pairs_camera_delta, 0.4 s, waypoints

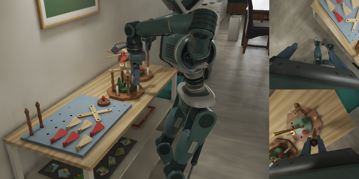R 104 -321 2149, -8 84 53, 77 -29 57, 20. L 2 -53 1185, 3 90 43, -13 -42 90, 110. Base. Camera 1613, -3 -91 -42

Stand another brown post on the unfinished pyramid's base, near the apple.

R: position x=+2 y=+38 z=+19 rotation rx=+0.2 ry=+0.0 rz=+0.0 grip=-20 | base forward=+0 left=+0 turn_left=+0.0
